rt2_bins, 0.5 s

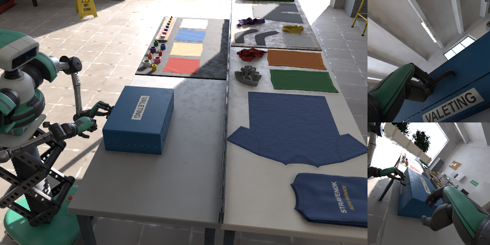R 415 -94 1012, 17 43 -88, 34 82 47, 30, tips 15 24 124, 24 69 125, 6 69 125, -10 40 66, -21 39 59. L 397 263 888, 99 1 -14, -14 0 -99, 0, tips 16 -42 123, 25 -52 126, 7 -49 124, -10 -43 56, -22 -42 51. Base. Camera 1015 -1335 2002, -10 81 -58, 99 13 0

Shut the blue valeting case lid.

0 128 128 128 128 128 128 176 128 128 128 128 128 128 128 128 128 128 128 128 128 128 128 128 128 126 128 128 128 254 130 127 128 128 128 128 128 128 128 128 128 128 128 128 128 128 128 128
